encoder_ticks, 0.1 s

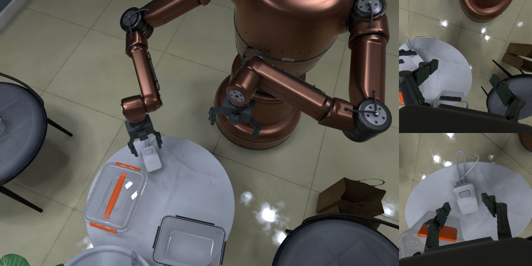R joints 41 60 -37 100 64 -76 -5, 654 -363 79, 13 12 -98, -69 73 0, 91. L joints 93 34 -65 114 87 -97 98, 549 -43 298, 0 0 -100, 0 100 0, 138. Torso joints 183. Camera 1071 22 1293, -42 -15 -90, -37 93 1
2509,2731,1630,3191,2776,1178,1990,91,3102,2435,1307,3344,3032,940,3163,138,183

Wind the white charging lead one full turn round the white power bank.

2508,2695,1607,3146,2746,1206,1977,86,3102,2435,1307,3344,3032,940,3163,138,183
